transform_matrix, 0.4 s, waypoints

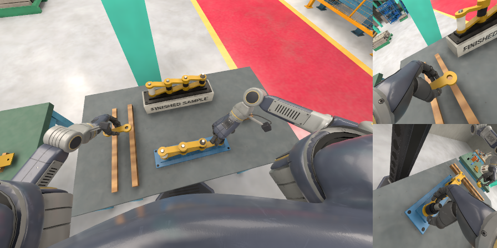R 301 -204 69, 0 -1 -100, -42 91 -1, 43, tips 14 17 124, 24 75 125, 7 75 125, -10 42 58, -22 41 53. L 418 265 86, 2 -24 -97, -100 -7 0, 22, tips 15 -27 124, 24 -64 126, 7 -64 125, -10 -41 57, -21 -41 51. Base. Head -9 62. Camera 96 -10 660, 46 -7 -88, -16 -99 0
right matrix: -0.906 -0.424 -0.003 0.301 -0.424 0.906 -0.010 -0.204 0.007 -0.008 -1.000 0.069; gripper: 0.043; thumb: 0.014 0.017 0.124; index: 0.024 0.075 0.125; middle: 0.007 0.075 0.125; ring: -0.010 0.042 0.058; little: -0.022 0.041 0.053
left matrix: 0.071 -0.997 0.019 0.418 -0.968 -0.074 -0.240 0.265 0.240 -0.001 -0.971 0.086; gripper: 0.022; thumb: 0.015 -0.027 0.124; index: 0.024 -0.064 0.126; middle: 0.007 -0.064 0.125; ring: -0.010 -0.041 0.057; little: -0.021 -0.041 0.051
base: 0.000 0.000 0.000
head: -0.158 1.083

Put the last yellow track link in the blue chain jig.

right matrix: -0.906 -0.424 -0.003 0.310 -0.424 0.906 -0.010 -0.215 0.007 -0.008 -1.000 0.123; gripper: 0.049; thumb: 0.015 0.015 0.125; index: 0.024 0.078 0.125; middle: 0.006 0.079 0.125; ring: -0.010 0.041 0.064; little: -0.022 0.040 0.058
left matrix: -0.315 -0.949 0.015 0.404 -0.935 0.307 -0.178 0.212 0.165 -0.070 -0.984 0.131; gripper: 0.007; thumb: 0.017 -0.051 0.116; index: 0.022 -0.052 0.122; middle: 0.006 -0.052 0.120; ring: -0.010 -0.042 0.056; little: -0.021 -0.042 0.051
